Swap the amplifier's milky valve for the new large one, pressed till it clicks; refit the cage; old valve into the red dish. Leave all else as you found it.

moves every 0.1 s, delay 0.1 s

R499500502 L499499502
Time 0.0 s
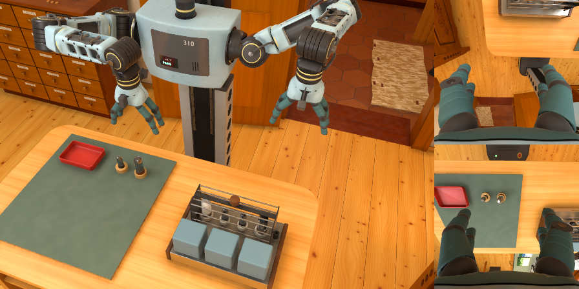C546 R444681449500600500595500468112t519434631i519566631m481566631r481434631e383637494 L554663430500600500405500532112t519566631i519434631m481434631r481566631e586622498

B500503500
R499499501 B499510501
L501500501 B499520503
B499531504
B498540505
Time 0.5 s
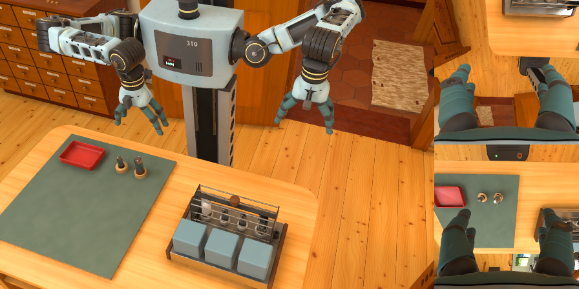C546 R451681447501600500595500469112t519434631i519566631m481566631r481434631e391637491 L561663429500600500405500531112t519566631i519434631m481434631r481566631e594622497

B497546506
B497551507
B497555507
R499500502 B497557507
B497556507
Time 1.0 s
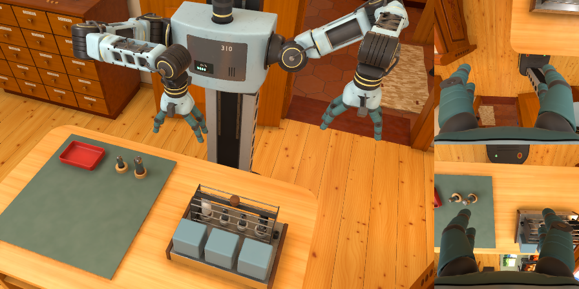C546 R482681439500600500596500471112t519434631i519566631m481566631r481434631e419637482 L592663423500600500404500529112t519566631i519434631m481434631r481566631e622623492

B497554507
B497550506
B497544505
B498536505
B499528504
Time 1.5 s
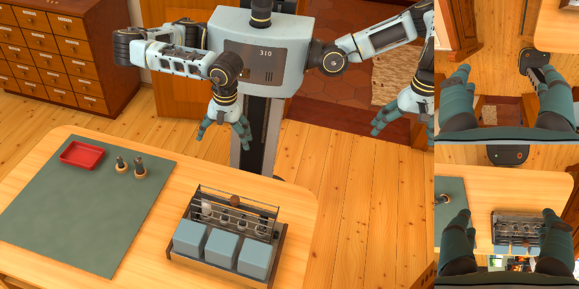C546 R510681432500600500596500473112t519434631i519566631m481566631r481434631e445637474 L620664419500600500404499527112t519566631i519434631m481434631r481566631e648622489

B499518502
B500508501
hold
hold
hold
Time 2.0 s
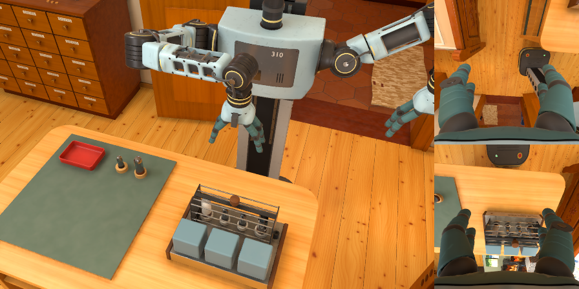C546 R513681431500600500596500474112t519434631i519566631m481566631r481434631e450637472 L624663418500600500404500526112t519566631i519434631m481434631r481566631e653622488

hold
hold
hold
hold
hold
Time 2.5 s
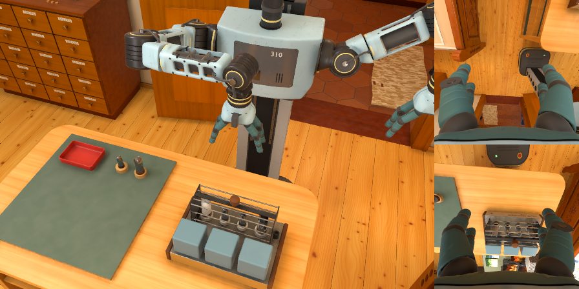C546 R514681431500600500596500474112t519434631i519566631m481566631r481434631e450637472 L625664418500600500404500526112t519566631i519434631m481434631r481566631e653622488

hold
L500501499498501500500
L502504494496503501500
L503508488493507502500e504506500
L503511481489511503500e505508500
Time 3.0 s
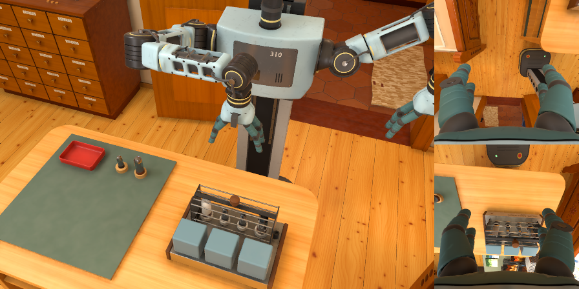C546 R514681431500600500596500474112t519434631i519566631m481566631r481434631e450637472 L625665416499600497404500529112t519566631i519434631m481434631r481566631e654624488

L503514474485515503500e507511501
L504517467481518503500e510516501
L503519460476522502500e512520501
L501519454472527500500e513524500
L497519449467532498500e513527499
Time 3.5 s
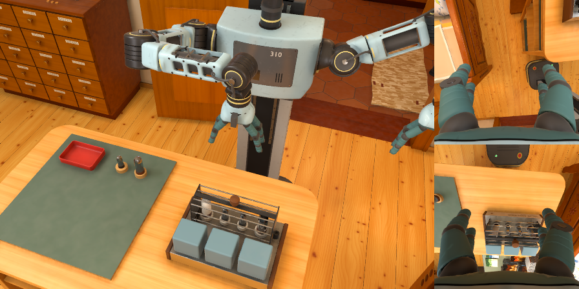C546 R514681431500600500596500474112t519434631i519566631m481566631r481434631e450637472 L627672402491596473415507552112t519566631i519434631m481434631r481566631e658630488

L492517445462536494500
L484512443457540491500
L473506444452543487500
L460499447447545482500e510537490
L446491454442547478500e507538484
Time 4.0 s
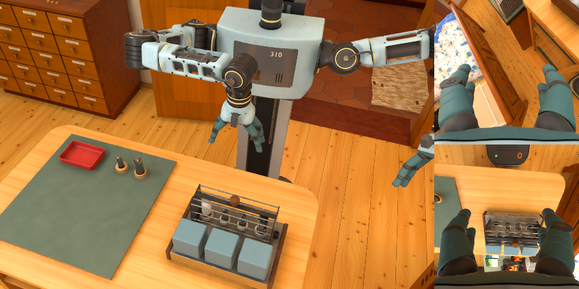C546 R514681431500600500596500474112t519434631i519566631m481566631r481434631e450637472 L620676378474570433455553572112t519566631i519434631m481434631r481566631e662643486

L429481465435548475500e505540481
L414470481428547473500e501538476
L401460502421545473500e499536473
L391451528413543474500
L387446556404540474500
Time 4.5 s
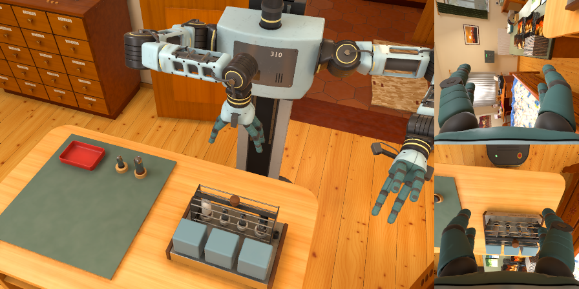C546 R514681431500600500596500474112t519434631i519566631m481566631r481434631e450637472 L586664370438508422514599499112t519566631i519434631m481434631r481566631e663657477

L397448576394534473500e488526462
L420463576393525470500e486519464
L449487555402515464500e488511471
L479510519416502458500
L504523482428491453500
